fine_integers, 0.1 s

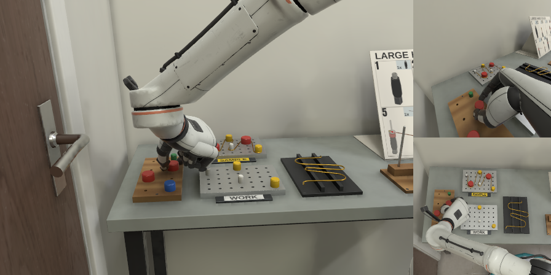R 706 -120 856, 55 -21 -81, -35 -94 0, 12, tips 22 41 177, 22 87 178, 9 62 99, -14 57 88, -30 57 79. Camera 222 514 1196, 49 -80 -33, -86 -51 -3
70619,-11997,85612,28385,-5152,9300,1247,2157,4108,17677,2201,8725,17829,928,6246,9874,-1374,5730,8764,-2971,5654,7859

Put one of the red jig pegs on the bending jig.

70645,-12035,85968,28382,-5150,9290,0,2184,4960,17507,2307,7948,17622,928,6244,9492,-1374,5829,8373,-2971,5750,7571
